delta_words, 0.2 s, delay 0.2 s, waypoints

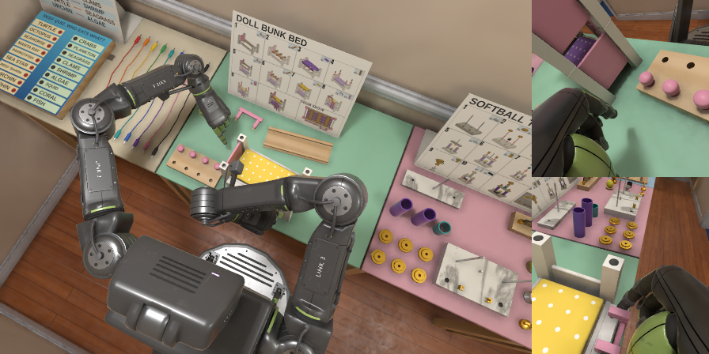R 5 899 210, 23 89 39, 86 0 -50, 32, tips 14 13 124, 15 76 126, 6 44 63, -11 43 56, -22 42 51. L -170 1000 490, 0 100 0, -58 0 82, 70, tips 15 11 123, 15 -103 125, 6 -43 74, -10 -40 66, -21 -39 59. Base. Camera 1829, -1 95 31, 100 1 0

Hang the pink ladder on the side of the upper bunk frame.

R down 1 tipaway 0 open 12t500492500i500510500m500499506r500499505l500499504 L right 0 open 1t500500500i500498500m500500499r500500500l501500500 B500500500
